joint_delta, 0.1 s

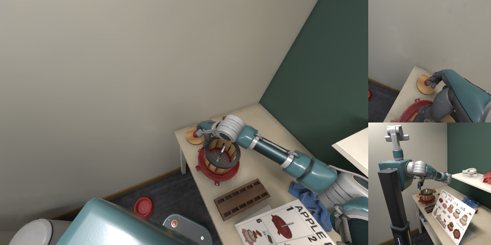R joints 58 29 -83 104 46 -57 43, 475 81 175, -14 9 -99, 78 63 -6, 54, tips 15 12 124, 24 81 125, 6 81 125, -10 40 66, -21 39 60. Torso joints 849. Base. Camera 122 26 762, 55 23 -80, 39 -92 0

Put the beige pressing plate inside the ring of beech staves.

R497436499371545548439501t500499500i500500500m500500500r500500500l500500500 B500500500
